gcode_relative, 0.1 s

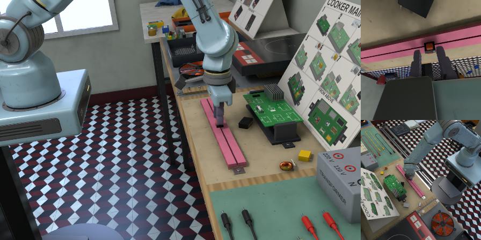R 537 -135 40, -6 0 -100, -1 -100 0, 29. Camera 383 -993 469, 6 89 -45, 99 -12 -10

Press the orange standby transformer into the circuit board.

G91 G1 X0.4 Y0.3 Z0.6 A0.2 B5.2 C-0.1 S29.0
